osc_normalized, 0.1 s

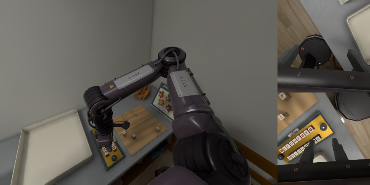R 391 -175 177, 0 0 -100, -74 68 0, 38. L 444 267 292, 0 0 -100, 67 -75 0, 110. Base. Camera 114 -66 669, 54 -61 -58, -75 -66 0

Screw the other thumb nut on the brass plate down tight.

done
